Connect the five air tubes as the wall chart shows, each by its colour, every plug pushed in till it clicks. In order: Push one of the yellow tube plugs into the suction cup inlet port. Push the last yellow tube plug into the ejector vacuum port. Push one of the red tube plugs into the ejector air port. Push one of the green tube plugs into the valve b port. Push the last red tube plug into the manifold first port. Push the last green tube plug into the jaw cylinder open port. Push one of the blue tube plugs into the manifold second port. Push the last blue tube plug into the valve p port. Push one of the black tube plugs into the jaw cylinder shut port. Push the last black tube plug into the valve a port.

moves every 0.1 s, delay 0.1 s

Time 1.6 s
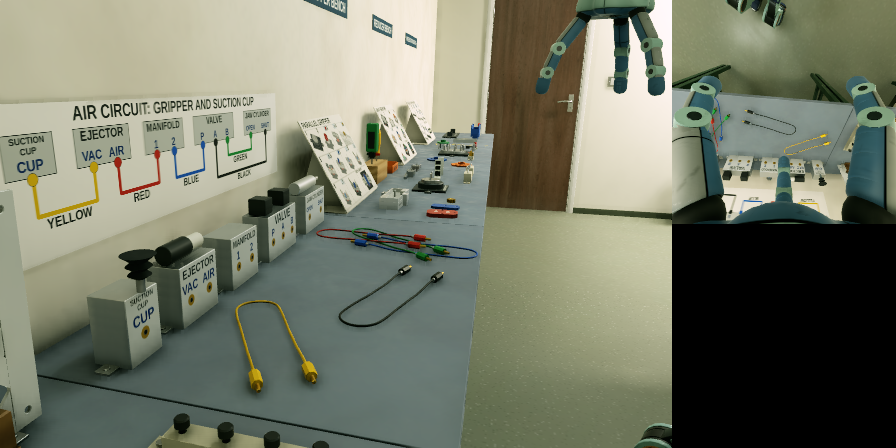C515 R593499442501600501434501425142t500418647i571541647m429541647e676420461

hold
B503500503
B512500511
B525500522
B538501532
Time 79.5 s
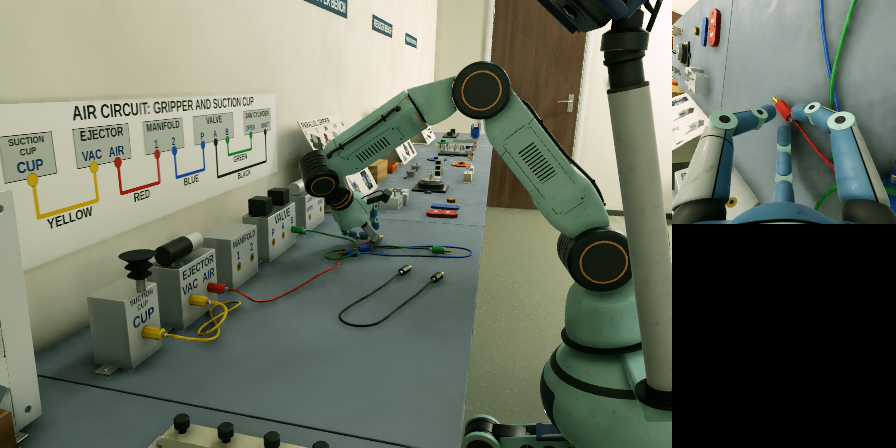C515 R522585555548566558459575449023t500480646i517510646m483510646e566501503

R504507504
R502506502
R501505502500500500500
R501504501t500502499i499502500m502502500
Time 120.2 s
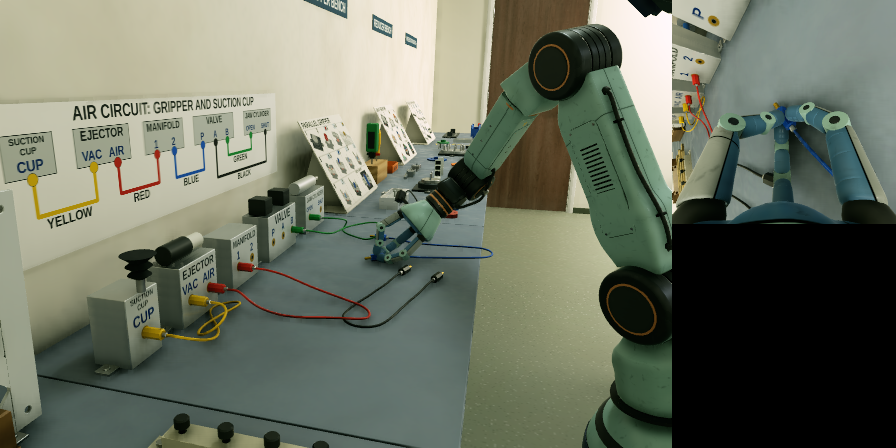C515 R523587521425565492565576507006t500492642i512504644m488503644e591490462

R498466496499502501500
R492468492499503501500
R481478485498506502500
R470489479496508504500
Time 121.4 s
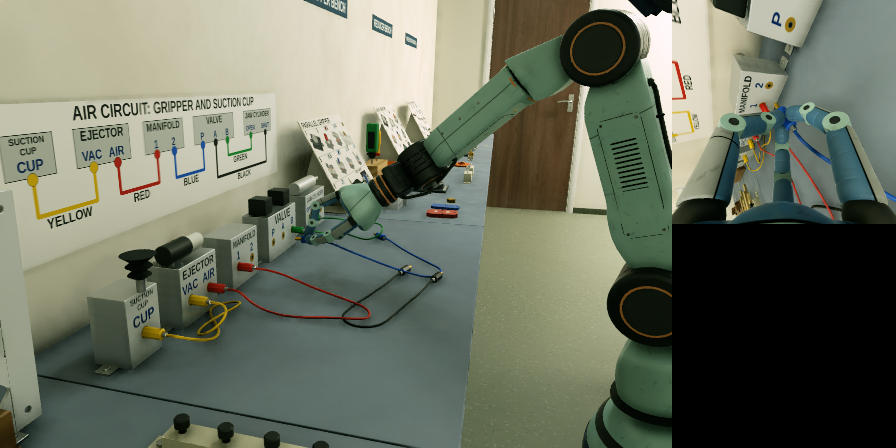C515 R483572495418556507551579466006t500492642i512504644m488504644e591487448

R471519498497503501500t500512493i470490478
R479518503
R488512503
R493507502m531490477
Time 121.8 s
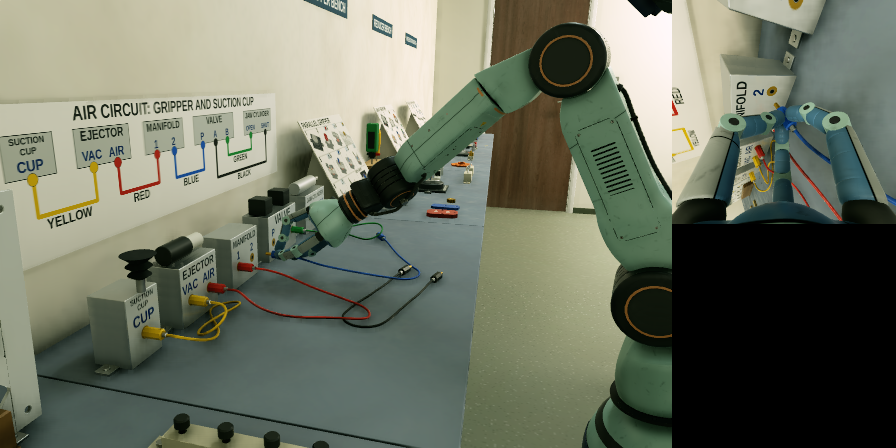C515 R473578494418556508549578461006t500492642i512504644m488504644e583491452

Rt500511493
Ri469490477m531490476
hold
Rt500511494
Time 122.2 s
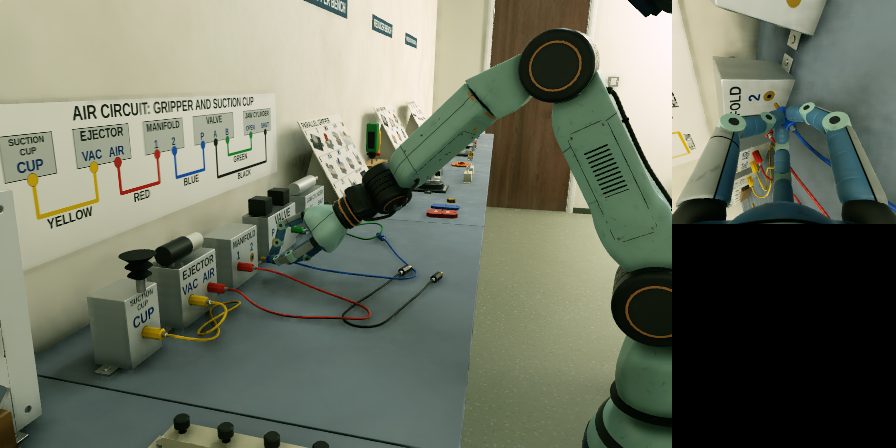C515 R471580495417556508549578462006t500492643i512504644m488504644e581492453

hold
Rt500510494m532490476
Ri469491477
Rm532490475
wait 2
R497500500500501500500
R494500501t500509495i468491476
R493500501500501501500
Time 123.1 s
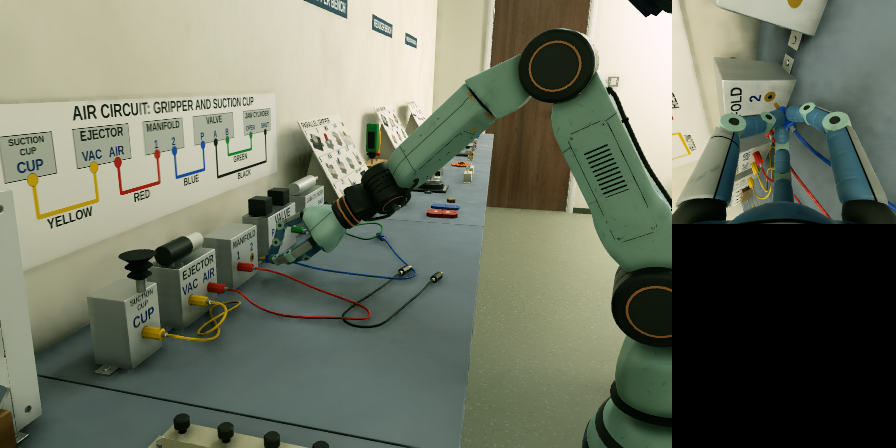C515 R470580495417556509549578461006t500492643i512504644m488504644e581492453

R494500501500502501500
R495501501i469491477
R495500501
R495500502i468491476
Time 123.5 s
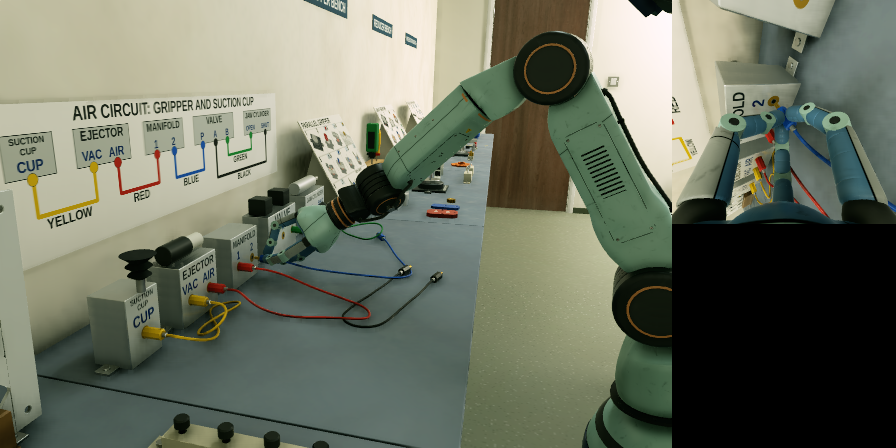C515 R468580495417555510547579460006t500492643i512504644m488504644e580493454

R495500502
R495500502t500508495
R495500501m532491475
R493500502t500508496i469491477
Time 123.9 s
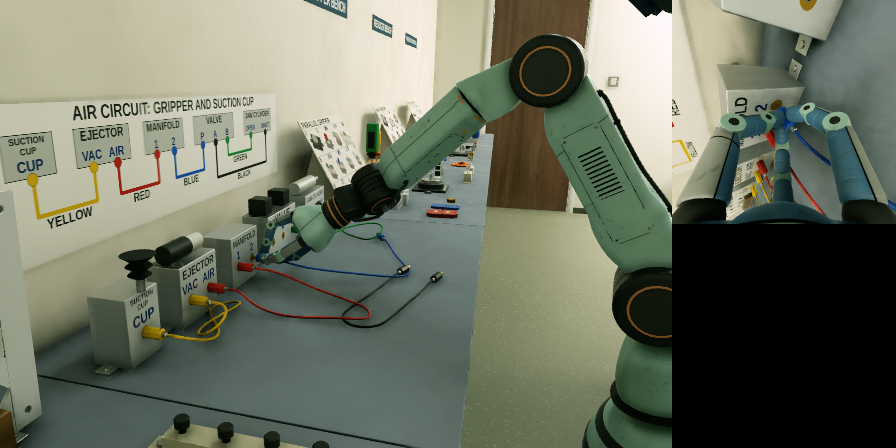C515 R466580496417555510547579461006t500492643i512504644m488504644e578494455

R491500503m532491476
R491501503
R490501503t500507496i469491477
R490501502t500506497
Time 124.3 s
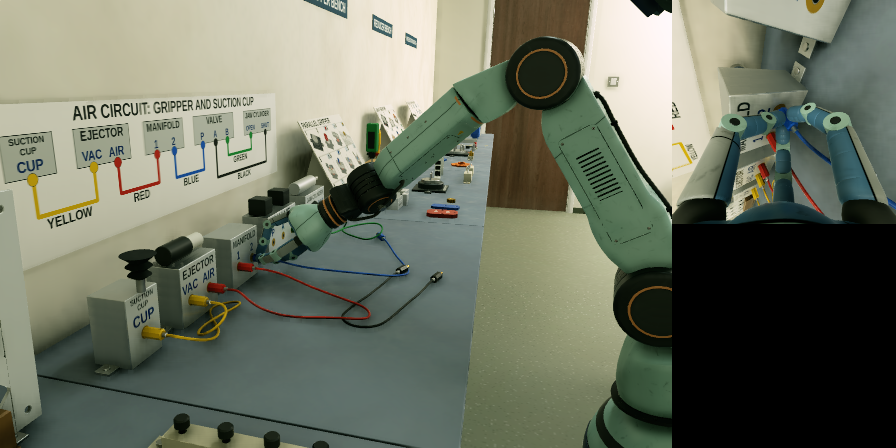C515 R464580497417555510548579460006t500493642i512505644m489505644e577494455

R492501502
Rt500514490i473486480m526486480
R495501501
R497501500t500513491
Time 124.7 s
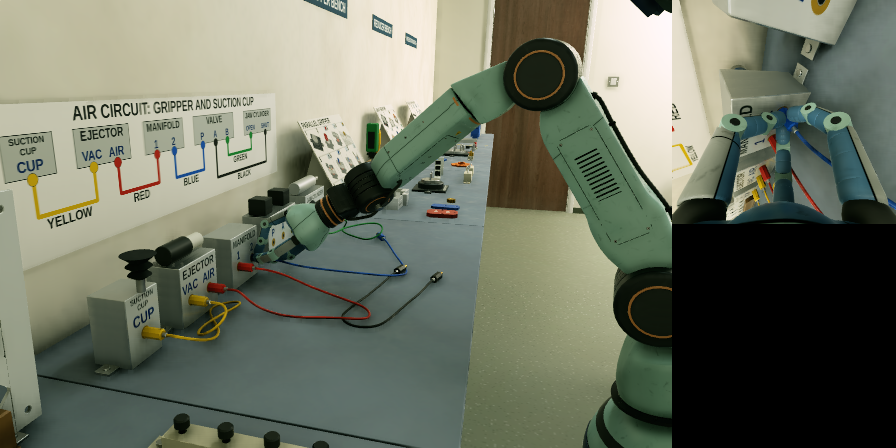C515 R463580497417555510548579460005t500494641i513505644m489505644e576495456

R500501500
R501501499m527487480
R502501499i473488480
hold
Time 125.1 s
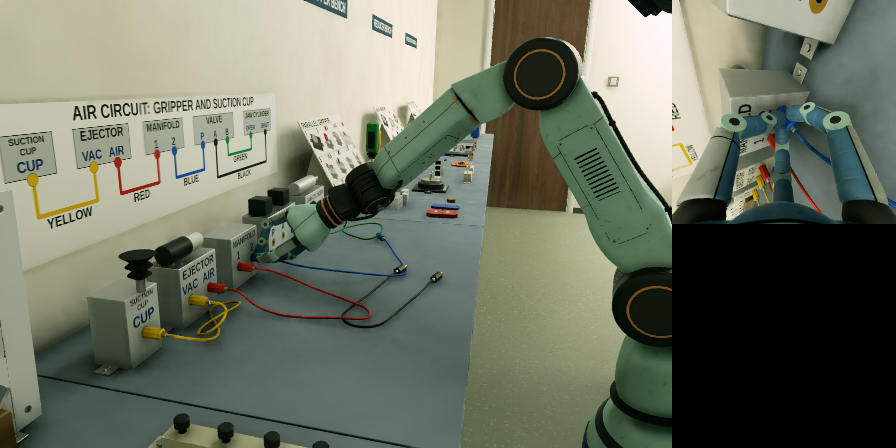C515 R463580497417555510547579460006t500493642i513504644m488504644e577495455

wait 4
Rt500507496i485494492m515494492
Rt500501500i499500500m501500500
Rt500498500i502501500m499501500
R501500500
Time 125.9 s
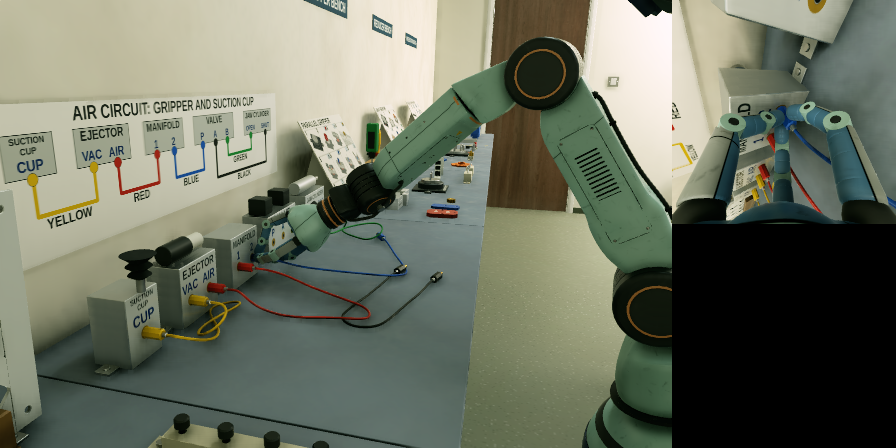C515 R464580497417555510547579460011t500491643i515504644m486504645e577494455

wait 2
Rt500491502i505505501m494505501
Rt500486503i506507501m492508501
R500499500t500487503i504506502m493507502
Rt500494502m497504502
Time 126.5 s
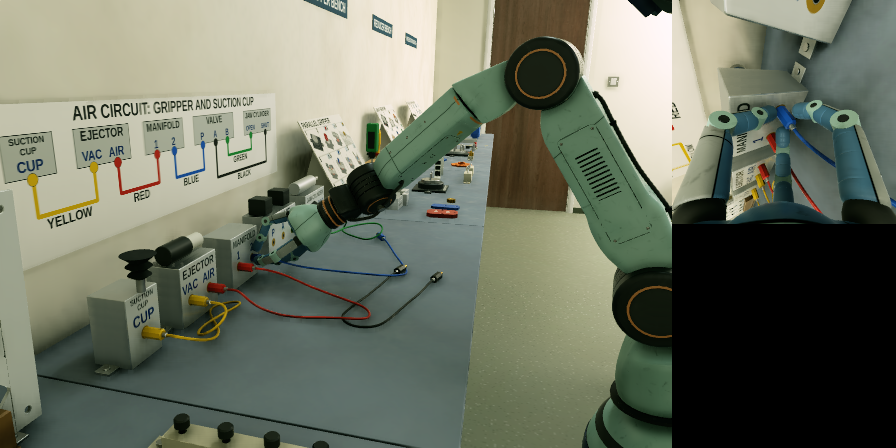C515 R464580497417555510547579460026t500481644i520510645m481510645e577494455

R503496499t500495502i501501501m499501501
R508491497t500494503
R515485497t500495502
R521481498501502499500t500499501
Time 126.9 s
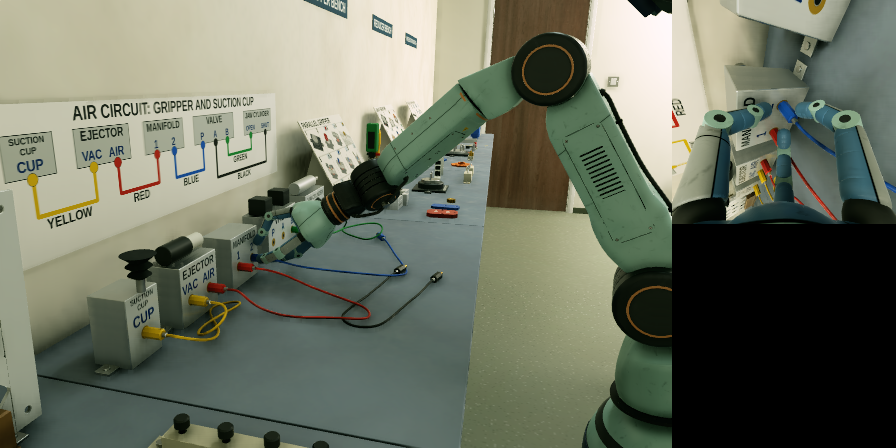C515 R466577496417555510547579460033t500475647i521511646m479512647e579493454

R525484505501505498500t500501500
R528490514501508497500t500502499i500501500
R531496524502513496500
R536499531503517495500
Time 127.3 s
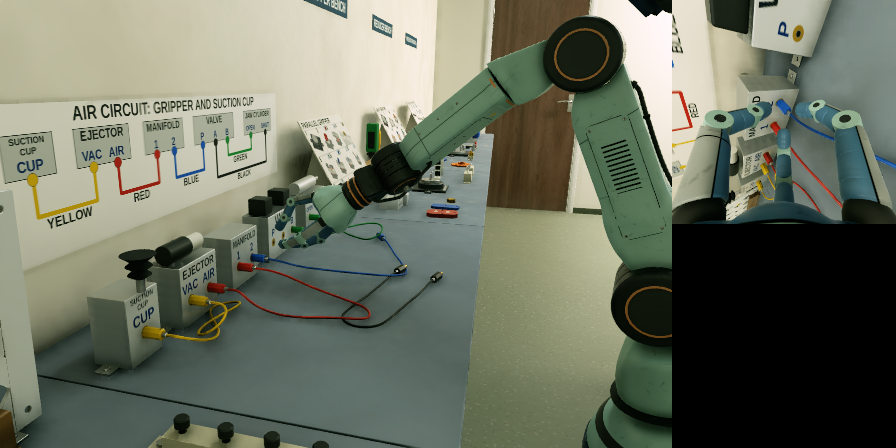C515 R478571500420557519546578457033t500476647i521512646m479512647e588488449

R540501537503519494500
R541502539503520494500
R542502540503521493500
R542501540503522493500
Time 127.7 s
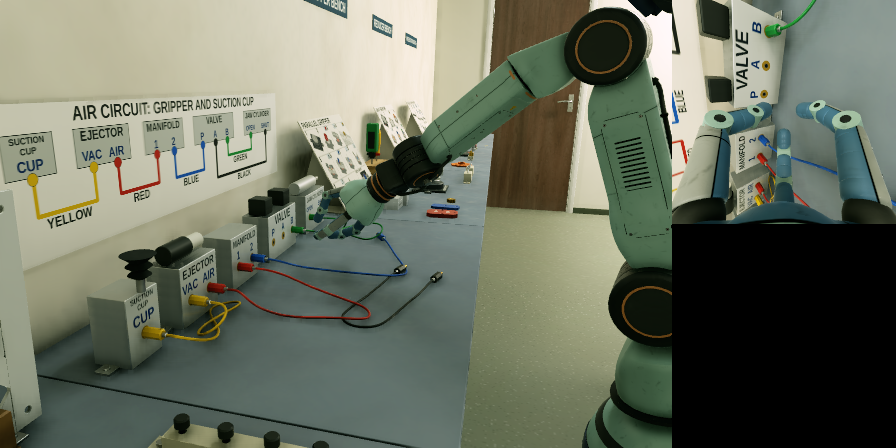C515 R496571517434562543538577449033t500476646i521512646m479512647e595486446

R542501540503522493500
R542501540502522493500
R541501540502522494500
R539501538502521494500
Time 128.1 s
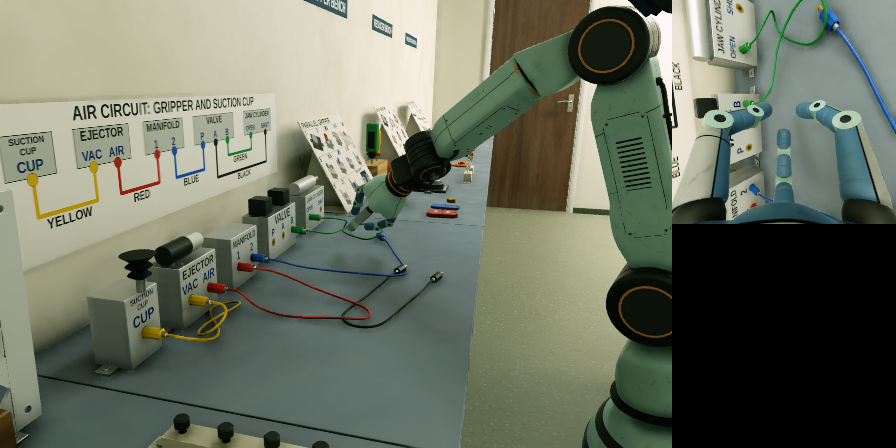C515 R517572537460565564526575440033t500476646i521512646m479512647e596485446

R533503533502518494500
R525507526502514495500
R517512517501510497500
R508516509501506499500
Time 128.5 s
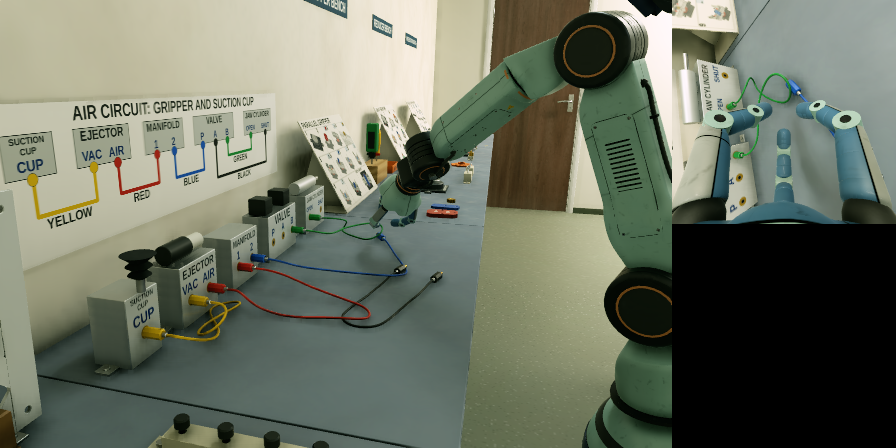C515 R529574548478566572518575437033t500476646i521512646m479512647e593486448

R503515504
R501510501
R500505499500500499500
hold
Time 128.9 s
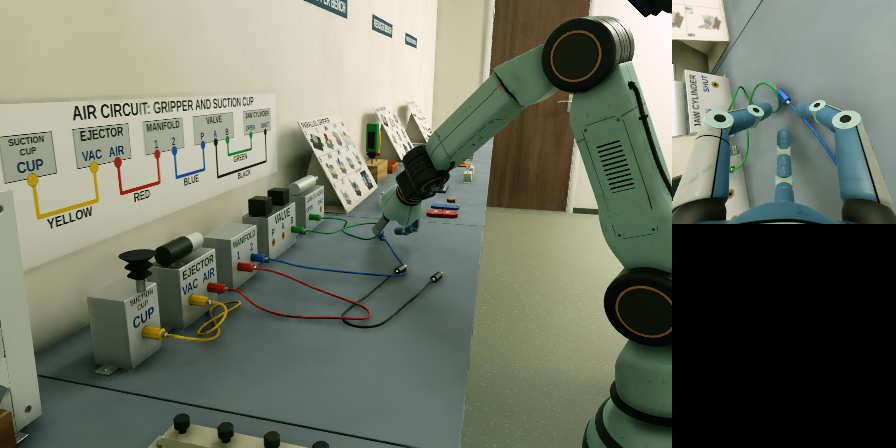C515 R530580550481565573517576437033t500476646i521512646m479512647e590488452

R500500500
hold
hold
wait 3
R499502503499500500500t500501499i499499499m502499499
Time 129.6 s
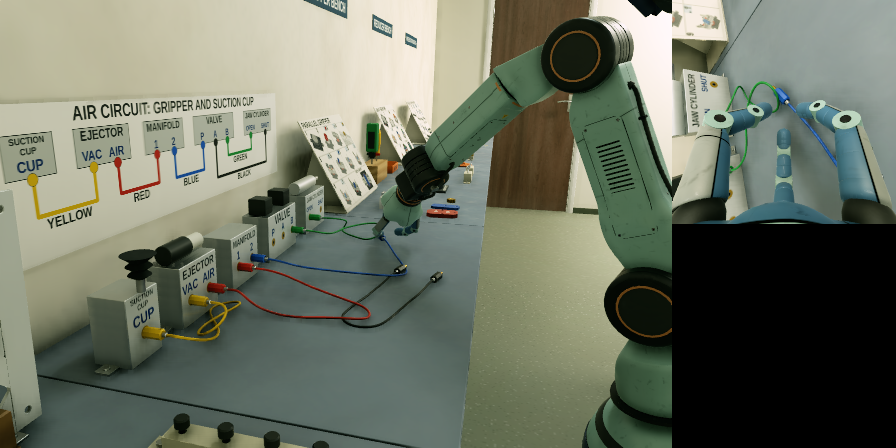C515 R531580550481566573517576437033t500476646i521512646m479512647e590488452

R498504507t500506498i492495497m509495497
R498509511498500500500t500501500i498499500m503499499
R497514512496499499500t500506498i492495497m508495496
R498517510496499499500t500500501i500500501m501500500
